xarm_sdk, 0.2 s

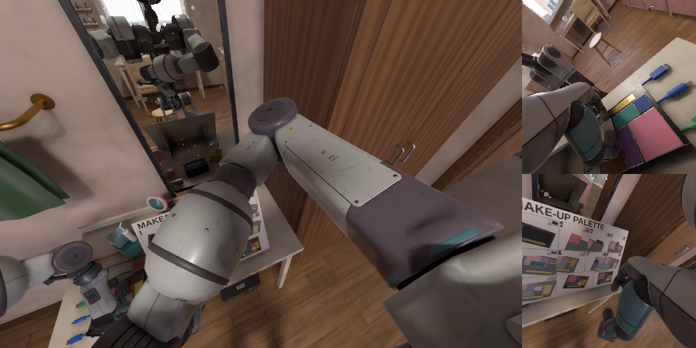R 282 92 217, 1 0 -100, 82 -57 1, 24, tips 24 27 133, 25 89 135, 9 54 92. L 375 405 17, 20 -21 -96, 94 31 13, 12, tips 25 -35 134, 27 -78 135, 9 -56 79. Base. Camera 146 -18 760, 70 -16 -70, -22 -97 0
right.set_servo_cartesian([282.1, 91.6, 216.9, 179.7, -0.4, 55.0])
right.set_gripper_position(174)
right.move_thumb(24.0, 27.0, 133.5)
right.move_index(24.7, 89.4, 135.5)
right.move_middle(8.5, 53.9, 92.3)
left.set_servo_cartesian([375.3, 405.4, 17.4, 172.4, 15.2, 106.1])
left.set_gripper_position(83)
left.move_thumb(25.3, -34.8, 133.8)
left.move_index(26.6, -78.0, 135.5)
left.move_middle(8.6, -55.6, 78.8)
base.move(0.0, 0.0, 0.0)

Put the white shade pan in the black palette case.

right.set_servo_cartesian([282.2, 91.7, 216.9, 179.7, -0.4, 55.0])
right.move_thumb(24.0, 27.3, 133.5)
right.move_index(24.5, 88.7, 135.4)
right.move_middle(8.5, 54.0, 92.5)
left.set_servo_cartesian([375.4, 405.4, 17.4, 172.4, 15.2, 106.1])
left.set_gripper_position(0)
left.move_thumb(25.3, -37.3, 132.3)
left.move_index(26.6, -75.5, 134.5)
left.move_middle(8.7, -55.6, 78.7)
